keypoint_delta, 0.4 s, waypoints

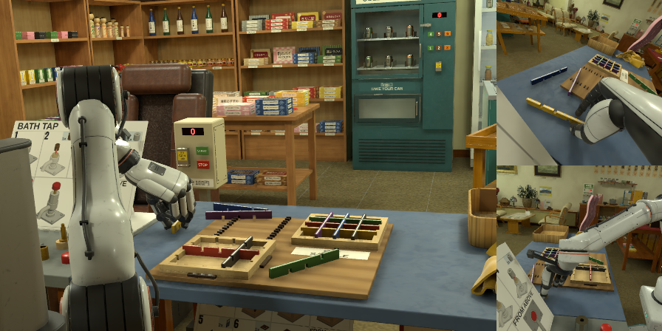R -201 440 1453, 6 95 30, 99 -1 -15, 8, tips 21 46 177, 22 88 178, 9 61 105, -14 57 94, -31 55 85. Base. Camera 464, -1 21 98, 100 5 0

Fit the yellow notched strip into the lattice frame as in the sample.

R500500500507500499493500501t500508500i501492500m500500500r500500500l501500499 B500500500
